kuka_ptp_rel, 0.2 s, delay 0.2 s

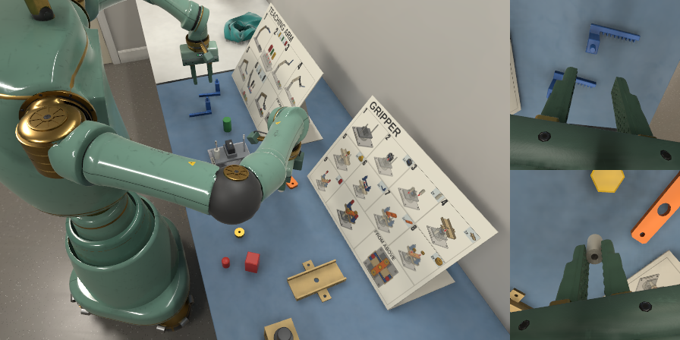R joints 96 41 -105 95 -119 87 -121, 513 -220 88, -1 0 -100, 50 87 -1, 15. L joints 82 56 -84 124 112 -108 6, 407 235 125, 0 2 -100, -100 9 0, 38. Torso joints 286. Base. Camera 260 -754 847, 20 61 -77, 95 -31 0

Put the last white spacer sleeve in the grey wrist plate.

R: PTP_REL {A1 0.41, A2 -0.33, A3 0.38, A4 0.46, A5 -0.04, A6 0.87, A7 2.33}
R: GRIP(7.7)
